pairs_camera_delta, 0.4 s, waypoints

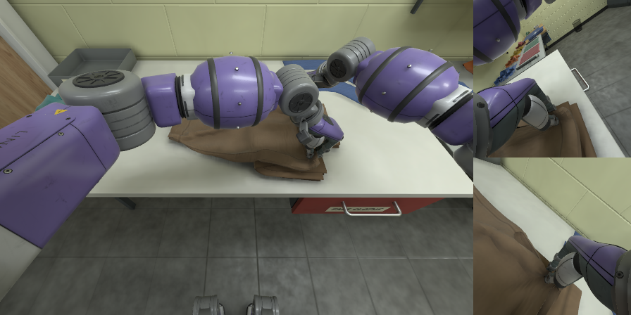R 206 -178 609, -1 58 82, -20 -80 56, 0, tips 15 36 125, 21 50 126, 2 49 125, -13 47 122. L 207 -8 488, 0 57 82, -99 12 -8, 0, tips 14 -37 124, 21 -50 125, 4 -50 126, -13 -49 122. Base. Head 0 55. Camera 1261, 0 -57 -82

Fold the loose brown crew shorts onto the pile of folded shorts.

R: position x=+1 y=+4 z=+8 rotation rx=+0.1 ry=+0.0 rz=+0.0 thumb thumb_x=+5 thumb_y=+41 thumb_z=-22 index index_x=-3 index_y=-26 index_z=-13 middle middle_x=+3 middle_y=-10 middle_z=-6 | L: position x=+1 y=+6 z=+8 rotation rx=+0.0 ry=+0.3 rz=+0.4 thumb thumb_x=+6 thumb_y=-40 thumb_z=-22 index index_x=-3 index_y=+23 index_z=-12 middle middle_x=+1 middle_y=+14 middle_z=-8 ring ring_x=+0 ring_y=+2 ring_z=+0 | base forward=+0 left=+0 turn_left=+0.0
